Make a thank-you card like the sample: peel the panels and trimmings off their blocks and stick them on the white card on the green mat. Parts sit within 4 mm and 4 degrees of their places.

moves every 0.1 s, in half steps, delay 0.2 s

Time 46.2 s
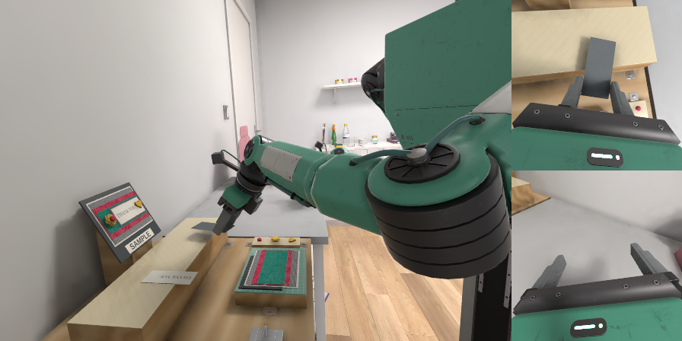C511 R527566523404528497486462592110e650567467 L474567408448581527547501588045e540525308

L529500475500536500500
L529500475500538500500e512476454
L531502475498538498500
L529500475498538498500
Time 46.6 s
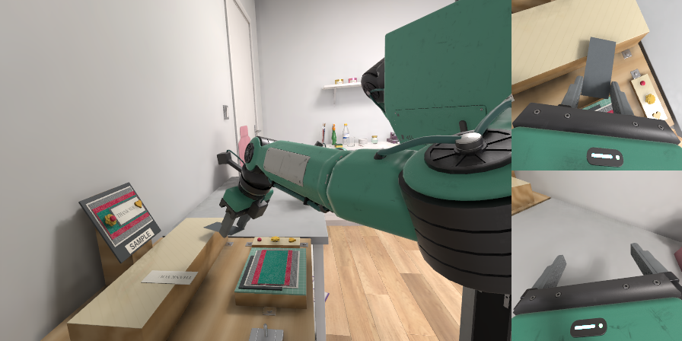C511 R527566524404528497486463592110e650567467 L480567403458582538569502572045e543522298

L531502475498538498500
L531504475498536498500
L531506473498536498500
L531508473498538498500
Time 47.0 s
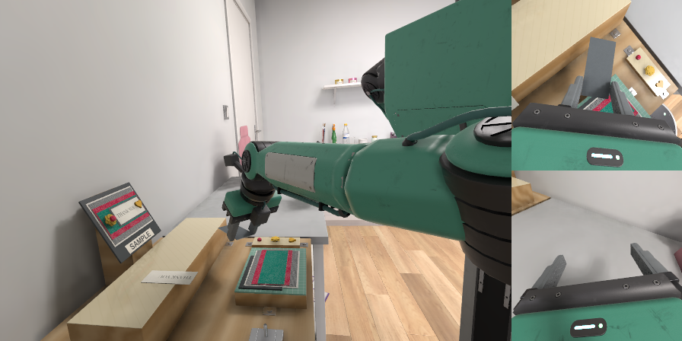C511 R527566523404528497486462592110e650567467 L486567398471583547586502550045e545517290

L531512473498538498500
L531516473500538498500
L531518473500538498500
L531518473498538500500
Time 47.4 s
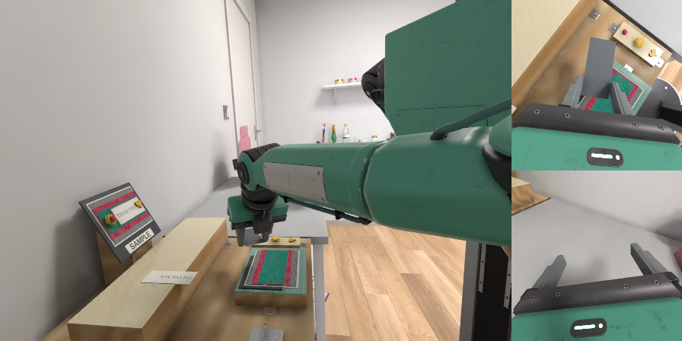C511 R527566523404528497486462592110e650567467 L492569392485584552597501525045e548515285

L529518475498534500500
L527518477498532498500
L521518481498526498500
L517518485500520500500
